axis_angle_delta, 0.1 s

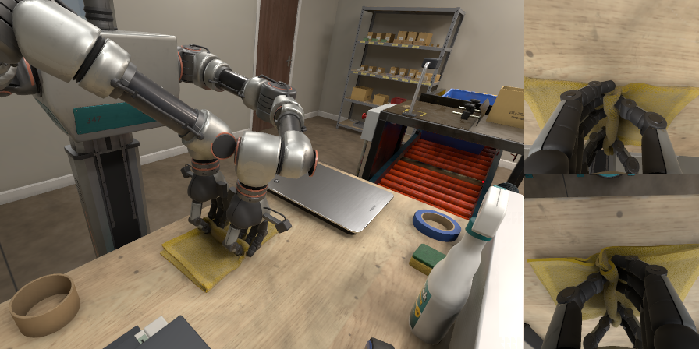R 496 5 23, 8 0 -100, -6 100 0, 7, tips 0 -12 145, 23 9 145, 0 13 147, -23 9 146. L 600 10 22, -10 -1 -99, 5 -100 0, 7, tips 0 11 144, 23 -4 145, 0 -14 146, -23 -8 146. Camera 912 -320 445, -56 68 -46, 74 67 8

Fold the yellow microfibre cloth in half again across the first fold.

right position: -0.1 -0.1 1.1; rotation: -0.35 0.91 -0.21 0.2; gripper: 0.0; thumb: 0.0 1.3 -0.6; index: 0.0 -0.1 0.0; middle: 0.0 -0.9 -0.3; ring: 0.0 -0.5 -0.2
left position: 0.1 0.0 1.1; rotation: 0.14 0.43 0.89 0.1; gripper: 0.0; thumb: 0.0 -1.2 -0.6; index: 0.0 0.2 -0.1; middle: 0.0 0.9 -0.3; ring: 0.0 0.6 -0.3
